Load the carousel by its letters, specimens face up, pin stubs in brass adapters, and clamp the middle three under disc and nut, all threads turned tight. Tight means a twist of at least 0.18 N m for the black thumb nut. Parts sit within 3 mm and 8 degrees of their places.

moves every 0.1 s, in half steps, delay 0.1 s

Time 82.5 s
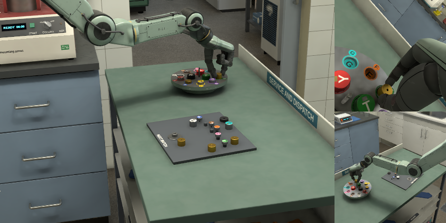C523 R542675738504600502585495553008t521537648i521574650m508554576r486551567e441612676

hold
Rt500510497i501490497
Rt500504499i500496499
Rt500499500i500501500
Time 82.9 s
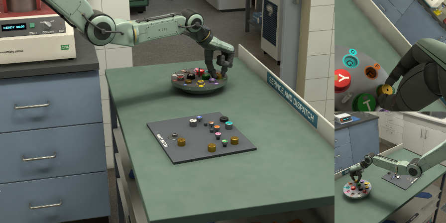C523 R542675738505600502585495553008t521537648i521574650m508554576r486551567e441612676

hold
Rt500499500
Rt500499500i500501500
Rt500497500i500502500
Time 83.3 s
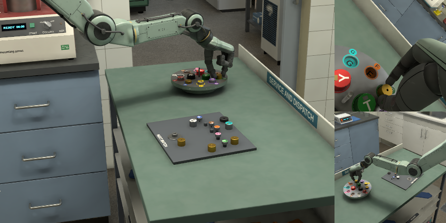C523 R542675738505600502585495553011t521535648i521576650m508554576r486551567e441612676

Rt500495500i499504500
Rt500496500
Rt500498500i500502500
R500498500
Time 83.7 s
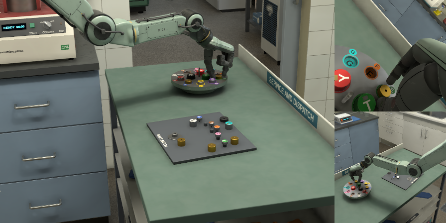C523 R542675738505600502585495553017t521531648i520580650m508554576r486551567e441612676

R499480498t500501500m500499502r500499502
R499462491i500501500m500499507r500498506
R500462457t499500500r501497508
R502472420r500498508
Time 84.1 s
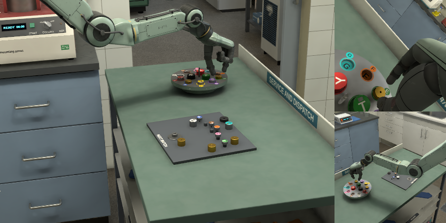C523 R542669734505600502585495553016t520531648i521581650m508552581r486549573e440614673

R501482399501508502500m500498505r500499506
R502490394501516502500m500498505r500500504
R503496395500520500500
R502496398498522501500m500501502
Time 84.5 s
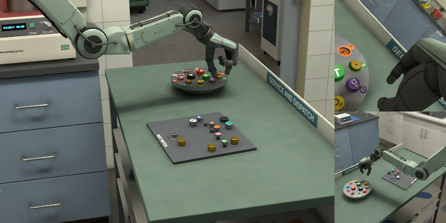C523 R543666711505600503589494544016t520531648i521581650m508550587r487548579e434621663

R501498396498522501500m500501502
R502500394498520501500
R502500394500520500500m499501502
R503500395500522500500
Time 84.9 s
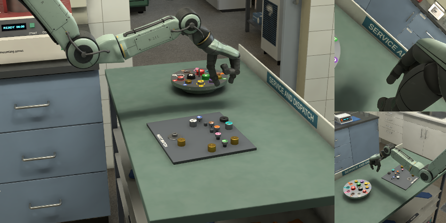C523 R543665688505600502595494530016t520531648i521581650m508551589r487548579e430625654

R503500395498522501500m500501501
R501502396498520501500
R502502398498520501500
R501504396498522501500
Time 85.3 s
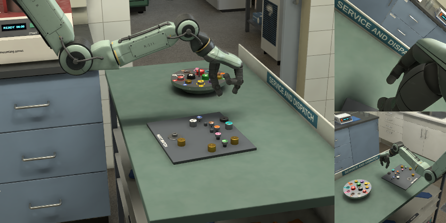C523 R544665665505600501599495514017t520531648i521581650m508552590r487548579e427627648

R503504395500522500500
R501504396500522500500
R502508398498522501500
R502514398497520499500
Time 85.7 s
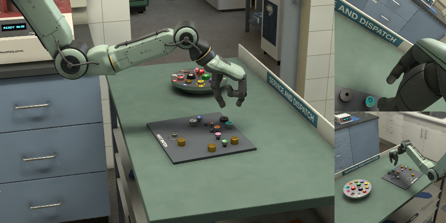C523 R544666644505600501600495499017t520531648i521581650m508552590r487548579e426627643

R502522401497520499500
R502534408500520500500
R503542438500514500500
R500544471
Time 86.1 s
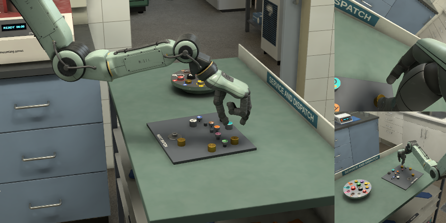C523 R545674622505600500599495484017t520531648i521581650m508552590r487548579e427627636

R500530493
hold
hold
hold
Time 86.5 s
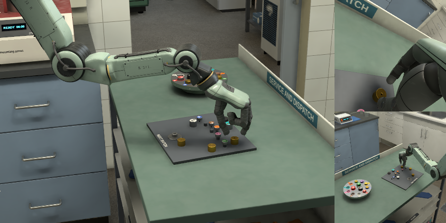C523 R545678621505600500598495483017t520531648i521581650m508552590r487548579e427627636

R498510501
R498522501
R500524500
R501518502
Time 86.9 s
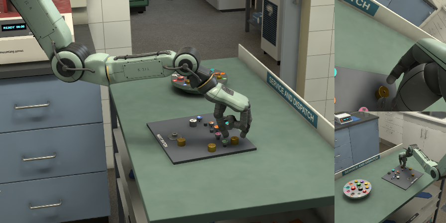C523 R544681621505600500598495483017t520531648i521581650m508552590r487548579e426627636

R500512500
R500508500
R500504500
hold
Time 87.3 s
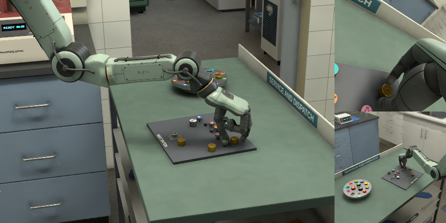C523 R545683621505600500598495483017t520531648i521581650m508552590r487548579e426627636

hold
Rt500503500i500496500
Rt500504500i500495500
Rt500504500i500494500
Rt499504500i500494500
Rt500503500i501494500
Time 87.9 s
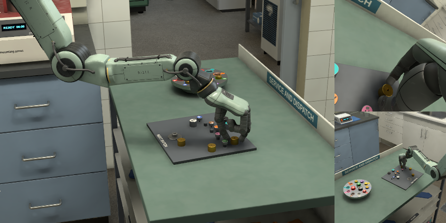C523 R545683622505600500598495483010t520535648i521576650m508552590r487548579e426627636

Rt500499500i500498499
Rt501505499i501494498m500500499r500500499
Rt501510497i501490496m500499496r500500497
Rt502513497i502489497r500500496
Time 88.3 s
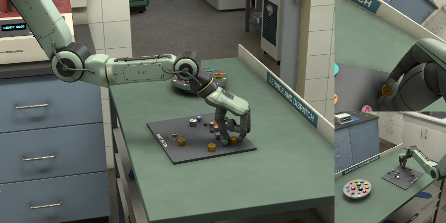C523 R545683622505600500598495483009t519535649i521573650m508552589r487548579e426627636

Rm500500496
R500486500i502489497m500500496r500500497
R500464500t501512497m500500496r500500497
R499444517m500500496r500500497
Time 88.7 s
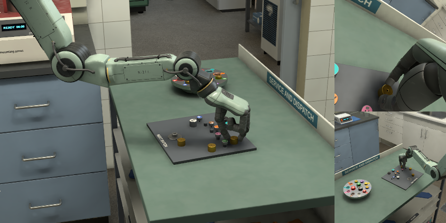C523 R545681622505600500598495483007t520536648i522573650m508552584r487548574e426627636

R498434544m500500496r500501497
R498440573500498500500
R499458594500494500500t502512497m500500496r500501497
R499474604498490501500
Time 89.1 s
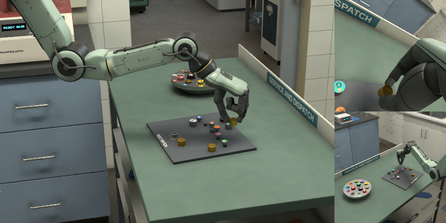C523 R544668633506600500599494484007t519536648i522573650m508552579r487549571e426627641

R498484606500490500500
R498488606500490500500m500502499r500501498
R497494605501490502500
R498496606501490502500
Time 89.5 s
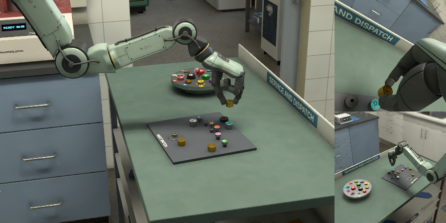C523 R544665654506600499599494491008t520536648i522573650m508553576r487550569e426627647

R498498606502490499500r500501500
R498498606502490499500
R496498608500490500500
R498498606500492500500
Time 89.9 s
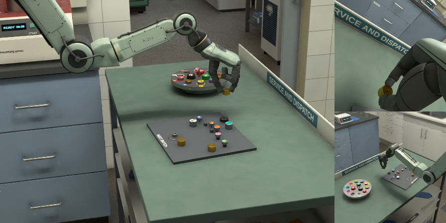C523 R543665681505600500600495499008t520536648i522573650m508554576r487551568e428625656

R498500606502492499500
R498500606503490501500
R498498606501490502500
R497500605500490500500
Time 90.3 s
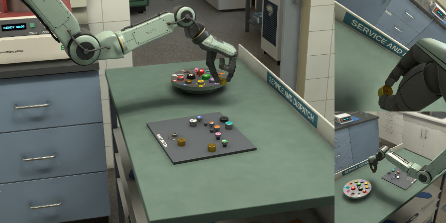C523 R543665705505600500600495506008t520536648i522573650m508554576r487551568e432621666

R497500605502490499500
R496500608502490499500
R498500606500490500500
R497502605500490500500
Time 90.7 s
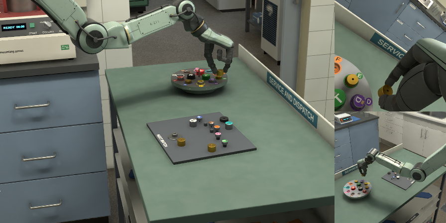C523 R542665729505600500599495514008t520536648i522573650m508554576r487551568e437615677

R499504604502490499500
R497514583t503512497
R497528547502498499500
R499528517
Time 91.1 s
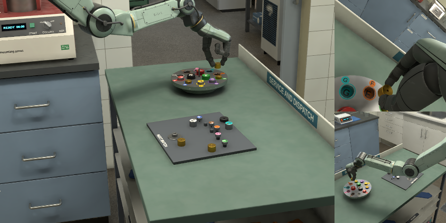C523 R541668749505600500598495519008t520536648i522573650m508554576r487551568e441606687

R501514502
hold
R499500498
hold
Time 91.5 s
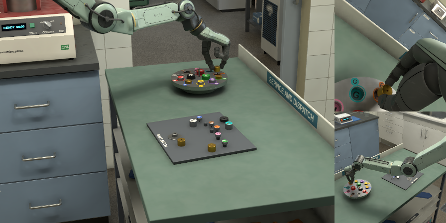C523 R541671750505600501598495519008t521536648i522573650m508554576r487551568e441606688

hold
R502506499
R504510499
R503510501
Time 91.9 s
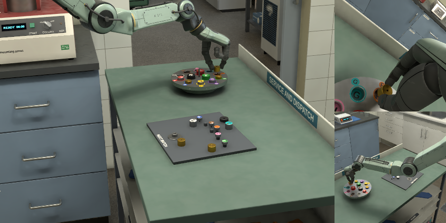C523 R541672750505600501598495519008t521536648i522573650m508554576r487551568e441605688

R500512500
R499512498
R500508500
R500504500
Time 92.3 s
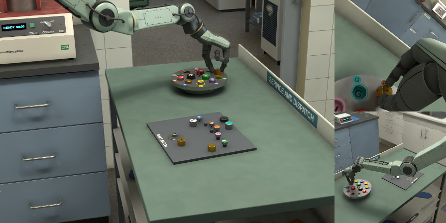C523 R542674750505600501598495519008t521536648i522573650m508554576r487551568e442605688

hold
hold
Rt501506498i501494498
Rt499500500i500499500
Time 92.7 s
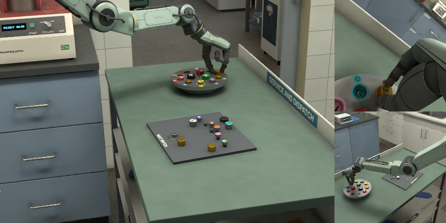C523 R542675750505600501598495519008t521536648i522573650m508554576r487551568e442605688

Rt500499500i500501500
hold
Rt501499500i500501500
Ri500501500
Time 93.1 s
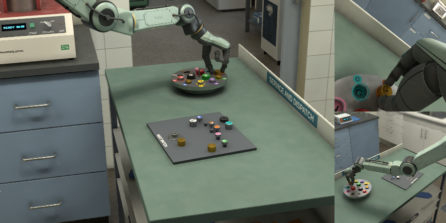C523 R542675750505600501598495519011t521534649i521575650m508554576r487551568e442605688

Rt500495500i499505500m500500501r500500501
Rt499496500i499506500m500501504r500498506
Rt499498500m500499508r500497508
Rm500496507r500498508
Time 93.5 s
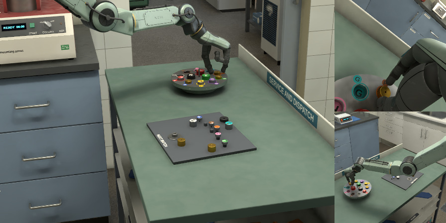C523 R542674750505600501598494519018t520530649i521580650m508554579r487550571e442605688

R501490497t499501500m499499507r500499506
R499470496m499500506
R500464471r500500502
R501472435
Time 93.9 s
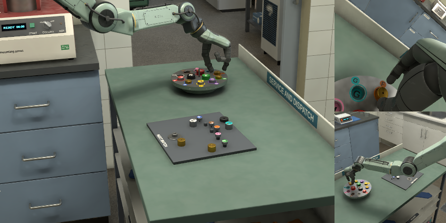C523 R542670749506600501598494519017t520531649i521581650m508552588r487548579e440608686

R502484408
R501492399500504500500
R501496396500506500500
R501498396498506501500
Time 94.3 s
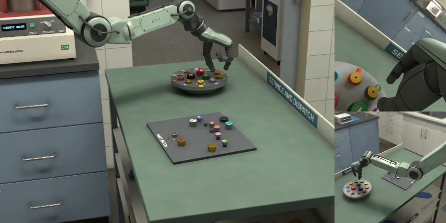C523 R542667729506600501598494517017t520531649i521582650m508552589r487548579e435617673

R501500399499506503500
R501500399499508503500
R500500397498508501500
R502500398500506500500
